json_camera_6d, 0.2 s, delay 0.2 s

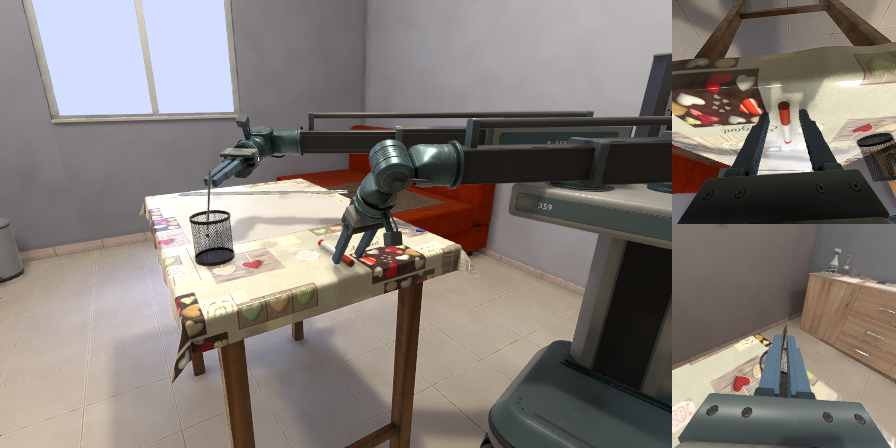R -257 -91 756, -27 53 -80, -96 -8 27, 7. L 26 64 745, -26 65 71, -86 18 -48, 44. Camera 325, -1 -95 -33
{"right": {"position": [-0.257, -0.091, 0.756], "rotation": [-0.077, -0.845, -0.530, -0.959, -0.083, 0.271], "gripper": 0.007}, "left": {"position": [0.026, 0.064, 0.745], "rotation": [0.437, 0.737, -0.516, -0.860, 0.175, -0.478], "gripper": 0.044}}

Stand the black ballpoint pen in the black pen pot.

{"right": {"position": [-0.263, -0.049, 0.749], "rotation": [-0.120, -0.741, -0.661, -0.959, -0.086, 0.270], "gripper": 0.000}, "left": {"position": [0.025, 0.069, 0.747], "rotation": [0.443, 0.708, -0.550, -0.862, 0.169, -0.477], "gripper": 0.044}}
